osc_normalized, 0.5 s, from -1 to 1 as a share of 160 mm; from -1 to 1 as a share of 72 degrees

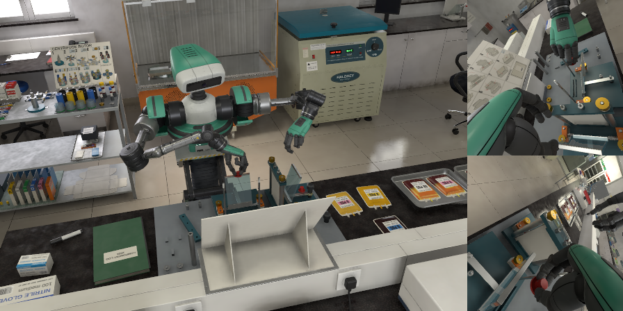R 419 100 227, 31 4 -95, -15 99 0, 9, tips 15 33 124, 23 58 125, 6 57 125, -10 42 56, -22 42 51. L 428 342 314, 0 -1 -100, -50 86 -1, 35, tips 15 -22 125, 24 -72 125, 6 -72 125, -10 -40 66, -22 -39 60. Base. Camera 1816 -171 1187, -84 15 -52, 21 98 -4

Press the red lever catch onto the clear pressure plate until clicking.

[-0.394, -0.073, -0.321, -0.001, 0.001, 0.056, 1.00, -0.010, -0.047, 0.024, 0.007, 0.021, 0.013, 0.002, 0.022, 0.016, 0.005, 0.009, -0.003, 0.000, 0.000, 0.000, 0.000, 0.000, 0.000, 0.000, 0.000, 0.000, 0.29, 0.000, 0.000, 0.000, 0.000, 0.000, 0.000, 0.000, 0.000, 0.000, 0.000, 0.000, 0.000, 0.000, 0.000, 0.000, 0.000, 0.000, 0.000]
